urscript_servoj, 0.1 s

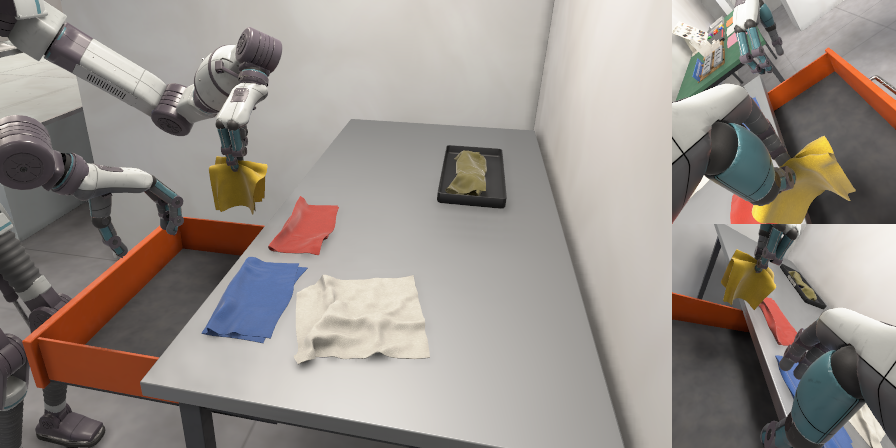R joints 83 69 -78 112 93 -36 -20, 648 -227 990, 12 17 -98, 56 80 21, 69, tips 21 13 153, 30 103 155, 5 103 154. L joints 63 26 -30 95 76 -96 -46, 693 92 1018, 1 0 -100, -1 100 0, 0, tips 22 -50 152, 24 -70 154, 9 -56 79. Torso joints 515. Base. Camera 1188 -982 1435, -22 87 -44, 97 24 0
servoj([1.4456, 1.2010, -1.3554, 1.9627, 1.6185, -0.6244, -0.3511]) # right
rq_move(106) # right
set_thumb([0.021, 0.013, 0.153]) # right
set_index([0.030, 0.103, 0.155]) # right
set_middle([0.005, 0.103, 0.154]) # right
servoj([1.0929, 0.4583, -0.5171, 1.6628, 1.3291, -1.6790, -0.7951]) # left
rq_move(255) # left
set_thumb([0.022, -0.050, 0.152]) # left
set_index([0.024, -0.070, 0.154]) # left
set_middle([0.009, -0.056, 0.079]) # left
set_torso([0.515])
set_base([0.000, 0.000, 0.0000])

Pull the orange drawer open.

servoj([1.4657, 1.1519, -1.3342, 1.8664, 1.7886, -0.7746, -0.6111]) # right
rq_move(105) # right
servoj([1.0902, 0.4591, -0.5164, 1.6610, 1.3324, -1.6798, -0.7954]) # left
set_thumb([0.023, -0.068, 0.145]) # left
set_index([0.028, -0.052, 0.146]) # left
